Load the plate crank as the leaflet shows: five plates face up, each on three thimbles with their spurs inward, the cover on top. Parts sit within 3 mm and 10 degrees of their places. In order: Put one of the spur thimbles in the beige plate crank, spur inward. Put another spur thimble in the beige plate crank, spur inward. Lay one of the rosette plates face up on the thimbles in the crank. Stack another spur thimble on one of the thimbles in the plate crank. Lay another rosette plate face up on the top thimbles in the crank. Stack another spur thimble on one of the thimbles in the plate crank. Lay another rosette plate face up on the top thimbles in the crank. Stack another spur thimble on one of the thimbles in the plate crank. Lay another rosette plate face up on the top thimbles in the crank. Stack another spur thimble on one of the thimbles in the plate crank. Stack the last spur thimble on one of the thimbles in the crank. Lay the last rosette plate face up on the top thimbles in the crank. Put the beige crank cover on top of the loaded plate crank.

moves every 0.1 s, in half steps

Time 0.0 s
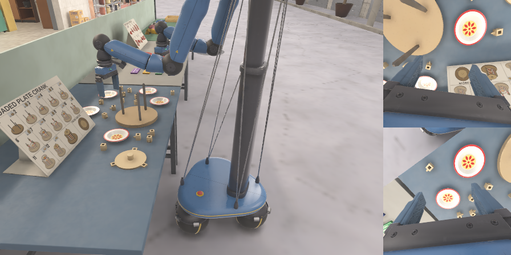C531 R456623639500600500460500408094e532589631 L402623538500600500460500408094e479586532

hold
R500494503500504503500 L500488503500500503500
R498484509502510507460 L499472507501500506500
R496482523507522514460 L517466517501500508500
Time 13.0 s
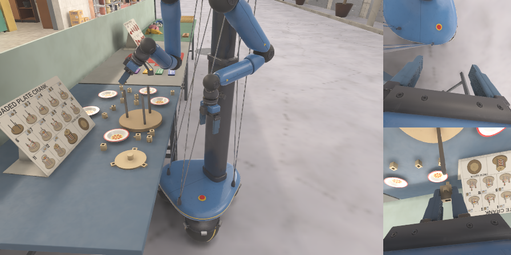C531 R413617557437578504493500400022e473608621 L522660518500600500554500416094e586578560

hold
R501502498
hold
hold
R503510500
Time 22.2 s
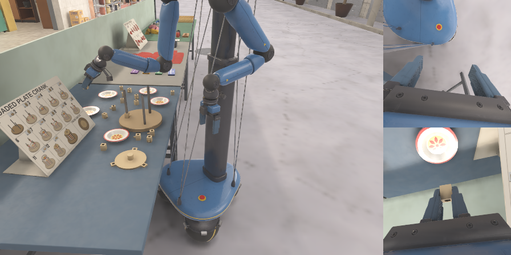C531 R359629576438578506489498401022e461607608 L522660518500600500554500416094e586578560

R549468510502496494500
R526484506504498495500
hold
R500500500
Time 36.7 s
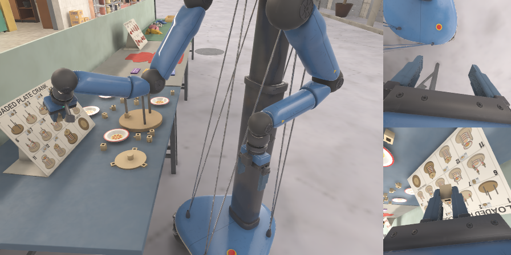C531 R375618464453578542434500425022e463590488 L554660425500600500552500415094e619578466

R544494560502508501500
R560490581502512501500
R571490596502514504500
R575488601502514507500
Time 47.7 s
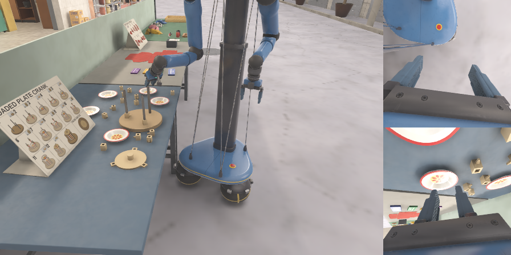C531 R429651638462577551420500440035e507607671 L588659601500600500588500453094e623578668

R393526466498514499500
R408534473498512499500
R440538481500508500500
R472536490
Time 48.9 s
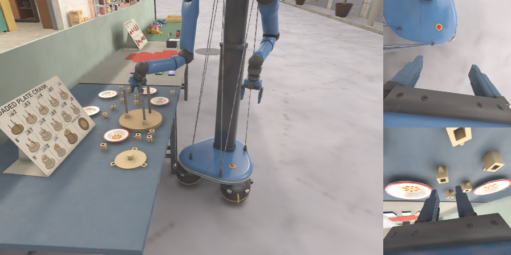C531 R409657633467577554415500447035e491608653 L588660601500600500588500453094e623578668

R439474511502502501500
R427484512
R427494512498500499500
R443500510
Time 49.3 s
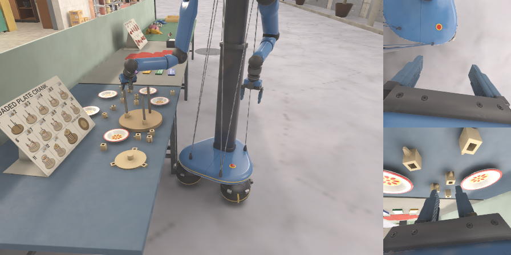C531 R394655636467578554414500448035e481606648 L588659600500600500588500453094e623578668

R464500506
R482498503500498500500
hold
hold
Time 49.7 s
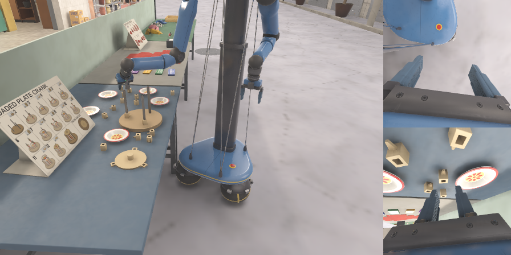C531 R391654636467578554415500448035e478605647 L588660601500600500588500453094e623578668

hold
B500500499
B505504490
B513512473
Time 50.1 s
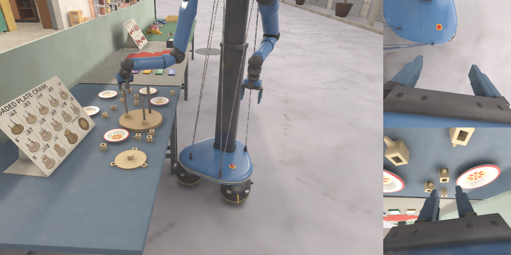C531 R391654638468578554414500448035e478605647 L587659600500600500588500452094e624578667

B522520456
B528525446
B531527442
B529525445
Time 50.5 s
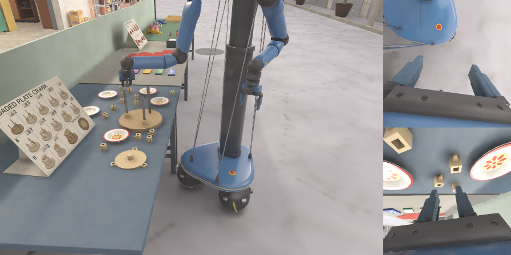C531 R395654648477577559407500464035e481605644 L582660577500600500578500438094e629578641

B523520455
B514512471
hold
hold
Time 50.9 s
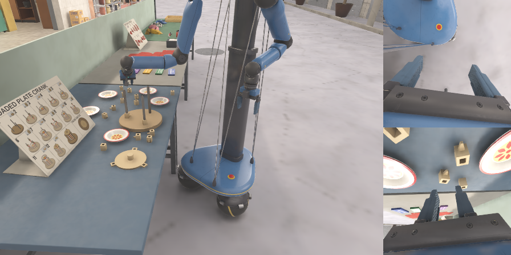C531 R396655653482578560404500471035e483605642 L577660568500600500574500432094e629578625

hold
hold
hold
hold
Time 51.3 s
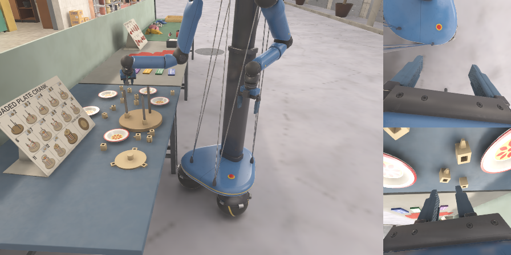C531 R396654654482578560404500471035e483605642 L578660569500600500574500432094e629578626

hold
hold
hold
hold
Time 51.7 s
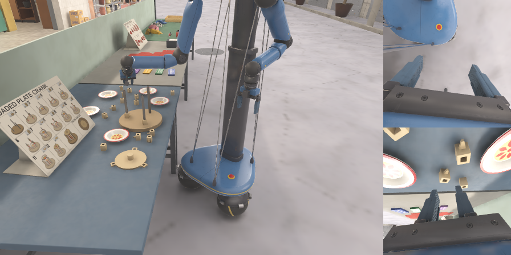C531 R396654654482578560404500471035e483605642 L578659569500600500574500432094e629578626

R490496509502500501500
R475494521503502500500
R458498538503502500500
R444502552
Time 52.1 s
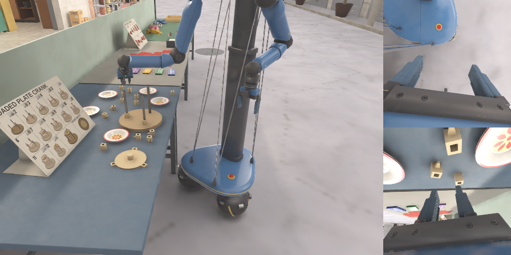C531 R391654658482577562404501472035e478604642 L578660569500600500574500432094e629578626

R439512558497500500500
R444522552
R463528532
R484528513
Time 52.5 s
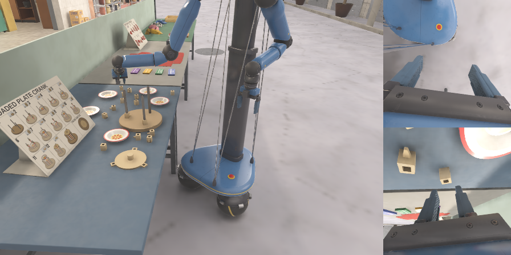C531 R379659669483577561404500472035e468600644 L578659569500600500574500432094e629578626

R496518502
hold
hold
hold
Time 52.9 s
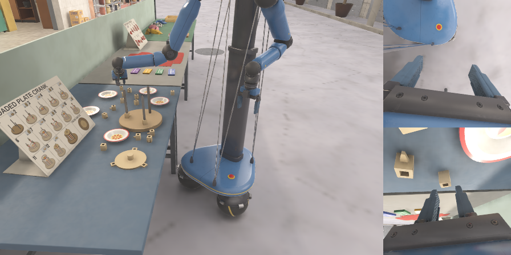C531 R379661669482577561404500472035e467600644 L578660569500600500574500432094e629578626

R500514500497498500500
R500528500
R502532501
R500526500
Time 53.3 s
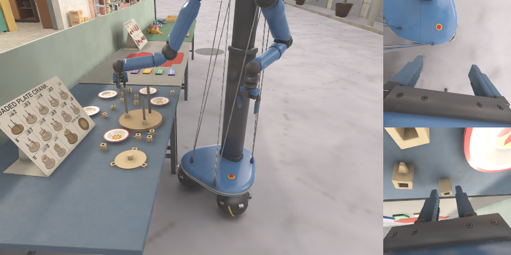C531 R379665669482578560404500471035e466600644 L578660569500600500574500432094e629578626

R500518500
R501512498
hold
R500502500
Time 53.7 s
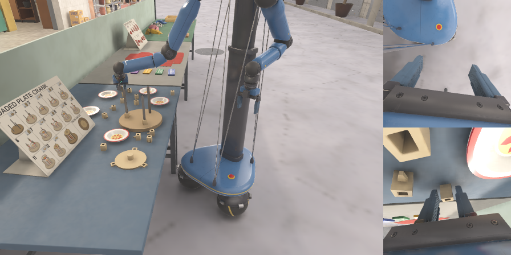C531 R379669669482578560404500471035e466599644 L578660569500600500574500432094e629578626

R500500500500500500481
hold
hold
hold
hold
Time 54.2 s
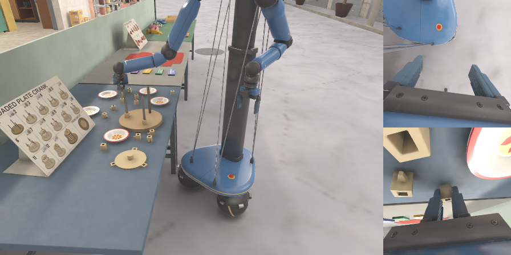C531 R379669669482578560404500471022e466599644 L578660569500600500574500432094e629578626

hold
R500500500500500500493
R500500500500500500504
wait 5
R500482500
R501462498498498499500
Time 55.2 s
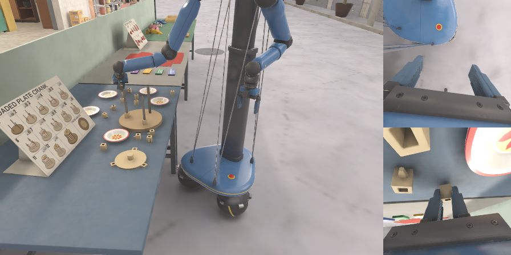C531 R379667669482578560404500471022e466600644 L578660569500600500574500432094e629578626

R505438491498494496500
R512418479495488493500
R528416451489472485500
R540422424485454477500
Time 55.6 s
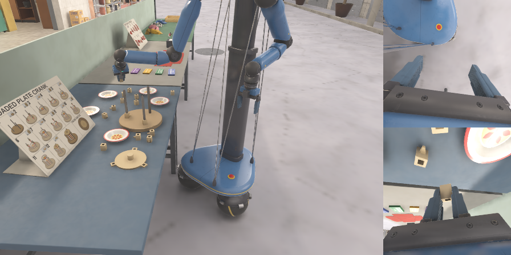C531 R383649661479583551411505455022e473603644 L578659569500600500574500432094e629578626

R548430407484444476500
R552438403481440479500
R553442401481438482500
R555442403483438486500
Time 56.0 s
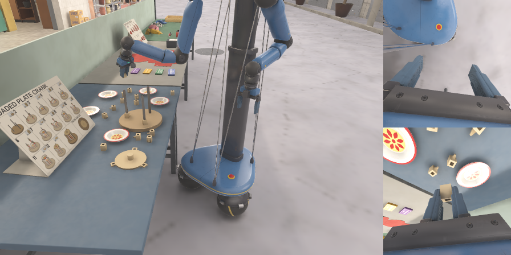C531 R395635640473592528441507420022e483605643 L578660569500600500574500432094e629578626

R558442402485438490500
R559442401484436494500
R559444401486436498500
R562446401486436501500
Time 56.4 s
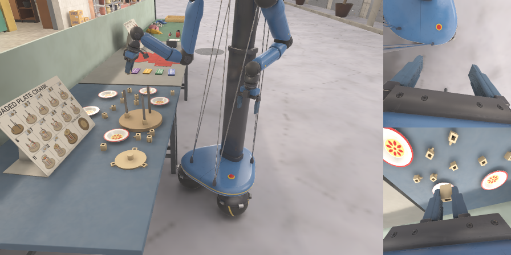C531 R407623619467594504485499401022e490607643 L578660569500600500574500432094e629578626

R565448400488436505500
R567452400487436510500
R569460398487434513500
R571470395487432515500
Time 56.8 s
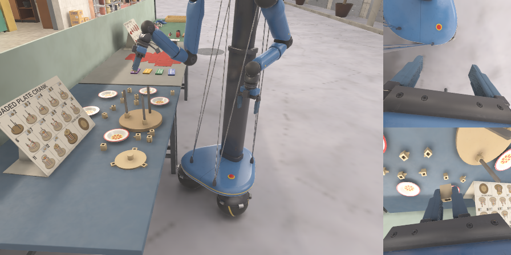C531 R422613597464591479533491406022e496608644 L578660569500600500574500432094e629578626

R573482394489430519500
R574494395490430525500
R570508403488436527500
R562520416490444525500
